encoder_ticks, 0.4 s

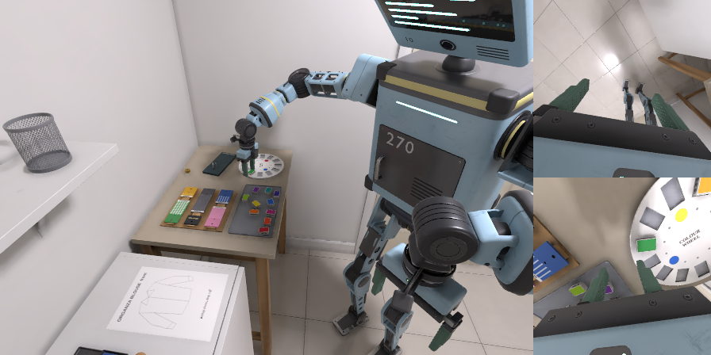R joints 33 83 -53 88 85 -64 63, 321 -591 64, 0 0 -100, -86 -51 0, 50. L joints 107 48 -98 97 -83 89 -132, 471 274 287, 0 0 -100, 0 -100 0, 110. Torso joints 518. Base. Camera 819 390 786, -42 -70 -57, -85 53 -3
2425,2997,1449,3050,3011,1324,2765,50,3268,2600,933,3150,1099,3059,545,110,518,0,0,2048

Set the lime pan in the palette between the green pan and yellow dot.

2539,2866,1420,3068,2903,1216,2794,50,3267,2599,932,3149,1099,3058,544,110,519,0,0,2048
